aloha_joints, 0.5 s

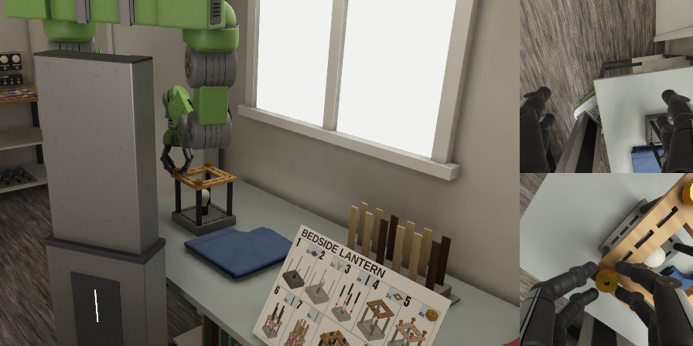R joints -36 4 57 42 134 129 -112, 470 89 207, 0 0 -100, 21 -98 0, 20, tips 18 -18 147, 18 18 146, -18 18 147, -18 -18 146. L joints 30 -4 84 37 107 163 -144, 470 423 340, 0 -1 -100, 75 -66 0, 126, tips 18 74 147, 18 -74 147, -18 -74 147, -18 74 147. Torso joints 838. Base. Camera -1096 -680 826, 90 27 -34, 29 -95 4
[0.526, -0.065, 1.467, 0.650, 1.872, 2.839, -2.519, 1.00, 0.018, 0.074, 0.147, 0.018, -0.074, 0.147, -0.018, -0.074, 0.147, -0.018, 0.074, 0.147, -0.634, 0.068, 0.999, 0.726, 2.334, 2.250, -1.955, 0.16, 0.018, -0.018, 0.147, 0.018, 0.018, 0.146, -0.018, 0.018, 0.147, -0.018, -0.018, 0.146, 0.838, 0.000, 0.000, 0.000]

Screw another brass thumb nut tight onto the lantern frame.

[0.526, -0.064, 1.442, 0.677, 1.862, 2.850, -2.528, 1.00, 0.018, 0.074, 0.147, 0.018, -0.074, 0.147, -0.018, -0.074, 0.147, -0.018, 0.074, 0.147, -0.634, 0.036, 1.098, 0.611, 2.388, 2.164, -2.607, 0.04, 0.018, -0.009, 0.147, 0.018, 0.010, 0.146, -0.018, 0.010, 0.147, -0.018, -0.011, 0.146, 0.842, 0.000, 0.000, 0.000]
